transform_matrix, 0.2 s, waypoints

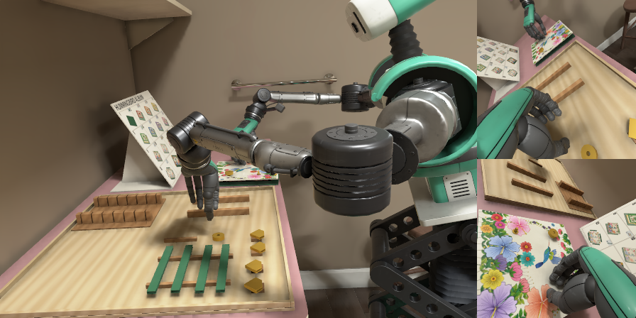R 564 -245 35, 0 0 -100, 50 86 0, 11, tips 15 34 124, 21 60 125, 4 60 125, -13 60 122, -28 62 109. L 503 226 58, 1 -1 -100, -27 96 -1, 37, tips 15 -21 124, 21 -73 125, 4 -73 125, -12 -74 122, -27 -76 109. Base. Camera 181 981 385, 31 -92 -26, -95 -30 -7
right matrix: -0.864 0.504 0.004 0.564 0.504 0.864 -0.002 -0.245 -0.004 0.000 -1.000 0.035; gripper: 0.011; thumb: 0.015 0.034 0.124; index: 0.021 0.060 0.125; middle: 0.004 0.060 0.125; ring: -0.013 0.060 0.122; little: -0.028 0.062 0.109
left matrix: -0.962 -0.271 0.014 0.503 -0.272 0.962 -0.011 0.226 -0.010 -0.014 -1.000 0.058; gripper: 0.037; thumb: 0.015 -0.021 0.124; index: 0.021 -0.073 0.125; middle: 0.004 -0.073 0.125; ring: -0.012 -0.074 0.122; little: -0.027 -0.076 0.109
base: 0.000 0.000 0.000

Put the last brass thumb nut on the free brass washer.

right matrix: -0.865 0.502 -0.010 0.563 0.503 0.864 -0.010 -0.248 0.004 -0.014 -1.000 0.015; gripper: 0.023; thumb: 0.013 0.027 0.126; index: 0.021 0.067 0.127; middle: 0.004 0.060 0.126; little: -0.027 0.062 0.109
left matrix: -0.966 -0.260 0.003 0.501 -0.260 0.966 -0.007 0.245 -0.001 -0.008 -1.000 0.051; index: 0.021 -0.072 0.125
